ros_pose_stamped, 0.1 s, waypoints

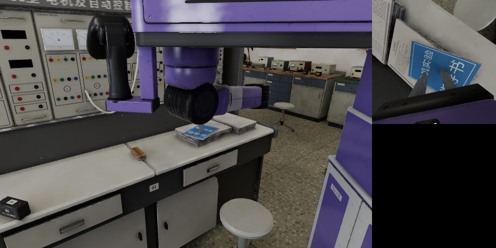R 336 -654 84, 4 -41 -91, -7 91 -41, 40. Camera 222 626 582, 15 -93 -35, -99 -16 0
pose: {position: {x: 0.3360, y: -0.6542, z: 0.0845}, orientation: {x: -0.040, y: 0.976, z: -0.212, w: 0.009}}
gripper: {position: 0.0396}

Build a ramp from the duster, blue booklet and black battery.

pose: {position: {x: 0.3330, y: -0.6225, z: 0.0803}, orientation: {x: -0.040, y: 0.977, z: -0.208, w: 0.010}}
gripper: {position: 0.0417}
